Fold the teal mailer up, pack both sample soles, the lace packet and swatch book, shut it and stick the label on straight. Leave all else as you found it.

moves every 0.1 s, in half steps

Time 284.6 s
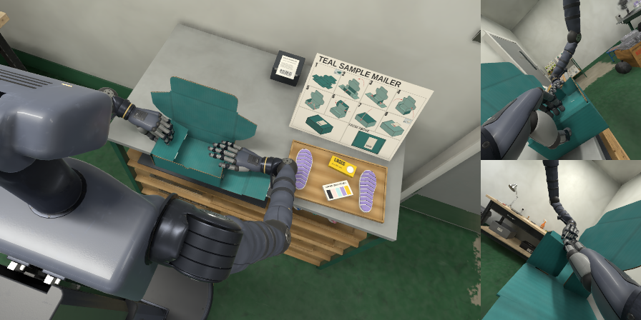C562 R516757374438578511426438524028t549605575i527643596m504653602r482645597l459622586e546704298 L458741389546588485418548529034t515478624i521429625m504429625r487428622l472427609e356682368

Rt502499502l500498502 L504502500i500499500
Rt501499501 L506502501
Rt502499501 L509502499
Rt501499501l500499502 L509502499t500498500i500501500
R499512497t500500501 Li500501500
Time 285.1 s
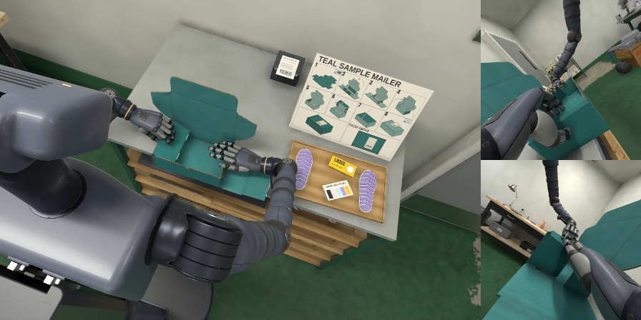C562 R516757374438578511426438524028t549606575i527643596m504653602r482645597l460622585e546704299 L459741389546588485417548529034t515478624i521428625m504429625r487428622l472427609e356682368

hold
Rt501499501
Rt503498500
Rl500498502 Lt499497500
R500512496t503499500
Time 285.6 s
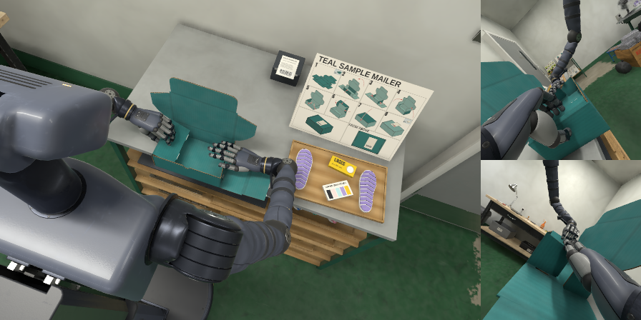C562 R516757374438578511426438524028t549605574i527643596m504653602r482645597l461622586e546704298 L459741389546588485417548529034t515478624i521428625m504429625r487428622l472427609e356682368

R500512496491498501500t502500501 L504502502501500503500
R500510496 L505504498504496517500
R500510496493500501500t500499501l499499502 L508508497507492529500
L510510498509494534500
Rt501499500l499498502 L512508498511498535500t501498500e522454544
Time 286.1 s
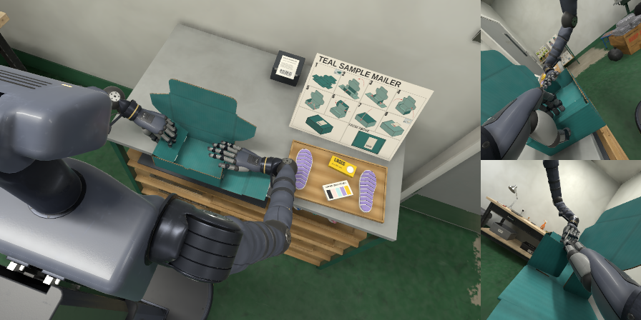C562 R516757373438578510426438525028t549605575i527643596m504653602r482645597l460624584e546704298 L460742389526596492408527528034t514477625i521428625m504429625r487428622l472427609e357676373

Rt504498500l499496504 L512508498511500535500e532454546
Rl499495505 L509510499511500535500e538458542
Rl498499501 L509510499510500533500e541466537
Rt503499500l498500499 L508510501509500530500t501498499
R499516497491500501500t502500501l498501498 L506510501506500522500
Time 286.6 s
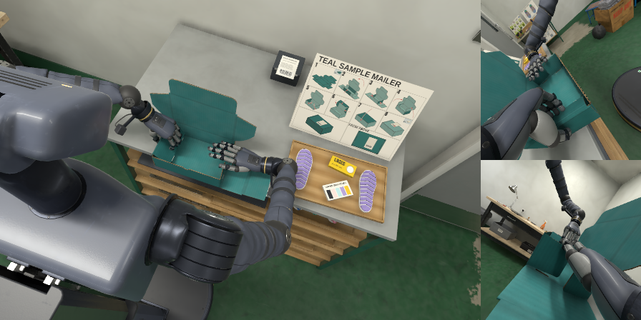C562 R516756373438578510426438524029t553604574i527643596m504653602r482645597l460622586e546704298 L460745388496600501405496530034t515478624i521428625m504429625r487428622l472427609e367666384

Rt503499501 L504510502504500515500
Rt498500501 Lt501497500
Rt497500501l499500499
Rt496500501l499500499
Rt498500501l499500499 Lm501500500
